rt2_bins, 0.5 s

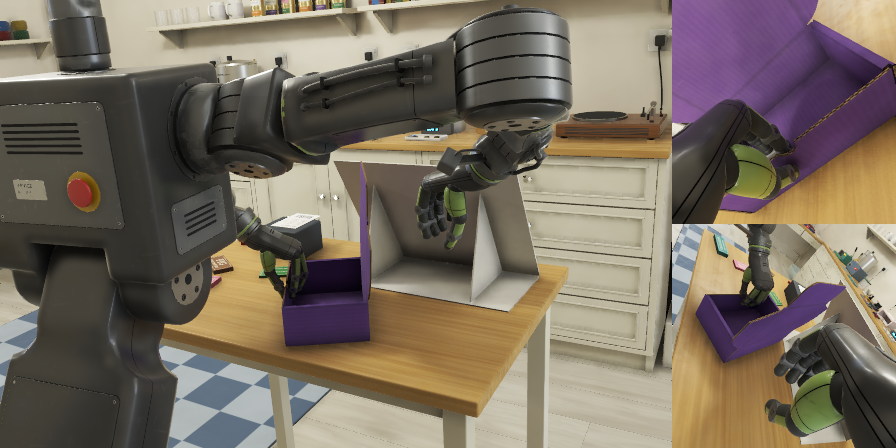R 303 -364 1021, 13 17 -98, 54 82 22, 26, tips 15 26 124, 21 67 126, 3 67 125, -12 68 121, -28 70 110. L 412 -31 852, 3 -7 -100, -33 94 -7, 0, tips 15 -39 124, 21 -52 126, 4 -52 125, -13 -51 122, -27 -50 109. Base. Camera -605 -605 1335, 87 40 -29, 39 -92 -8

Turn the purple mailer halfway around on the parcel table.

0 128 128 128 128 128 128 186 128 128 128 128 128 128 128 128 128 128 128 128 128 128 128 108 124 128 127 129 200 255 128 128 128 128 128 128 128 128 128 128 128 128 129 129 128 128 128 128
